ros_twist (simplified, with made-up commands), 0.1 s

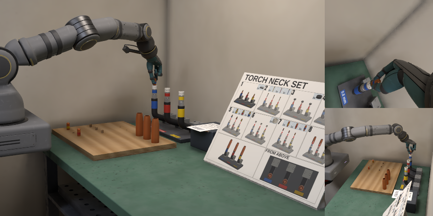R 676 196 194, 0 0 -100, 91 42 0, 1, tips 9 29 105, 15 47 106, 6 38 58. Base. Camera -169 -1265 396, 51 84 -18, 86 -52 1

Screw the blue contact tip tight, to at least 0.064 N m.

twist: {linear: {x: 0.000, y: 0.000, z: 0.000}, angular: {x: 0.00, y: 0.00, z: 0.00}}
gripper: {position: 0.000}
thumb: {thumb_x: 0.000, thumb_y: 0.000, thumb_z: 0.000}
index: {index_x: 0.000, index_y: 0.000, index_z: 0.000}
middle: {middle_x: 0.000, middle_y: 0.000, middle_z: 0.000}
cmd_vel: {linear: {x: 0.000, y: 0.000}, angular: {z: 0.00}}
